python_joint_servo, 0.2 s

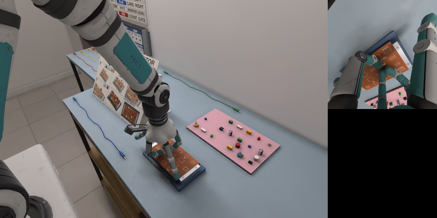R joints -12 24 127 -1 26 13, 472 85 841, 5 1 -100, 100 -2 5, 12, tips 0 -14 133, 111 -36 131, 9 11 133, -8 11 133, -111 -36 131. Torso joints 653. Base. Camera 195 -317 1403, 47 64 -61, 77 -63 -7
arm.servo_j([-0.204, 0.411, 2.225, -0.009, 0.455, 0.227])
arm.gripper.move(0.012)
arm.move_thumb(0.000, -0.014, 0.133)
arm.move_index(0.111, -0.036, 0.131)
arm.move_middle(0.009, 0.011, 0.133)
arm.move_ring(-0.008, 0.011, 0.133)
arm.move_little(-0.111, -0.036, 0.131)
torso.move(0.653)
base.move(0.000, 0.000, 0.000)

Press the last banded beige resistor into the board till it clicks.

arm.servo_j([-0.203, 0.400, 2.230, -0.009, 0.460, 0.225])
arm.move_index(0.114, -0.037, 0.129)
arm.move_ring(-0.009, 0.011, 0.132)
arm.move_little(-0.113, -0.036, 0.129)
